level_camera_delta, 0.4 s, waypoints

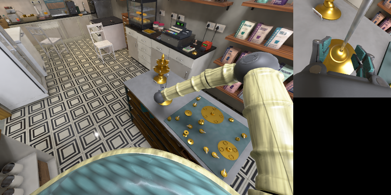R 160 707 681, 30 61 73, 93 0 -38, 71. Base. Camera 1646, 0 74 67, 100 0 0

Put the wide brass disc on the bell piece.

R510483458500500500500 B500500500
